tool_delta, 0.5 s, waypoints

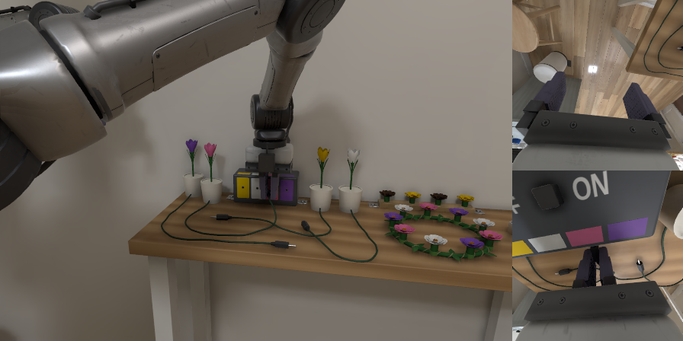R 29 262 741, 0 100 0, 98 0 -19, 10. L -357 100 704, 0 100 0, 98 0 -18, 94. Base. Camera 310, 0 28 96, 100 0 0

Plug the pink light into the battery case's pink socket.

R510499500500500500490 L500500500
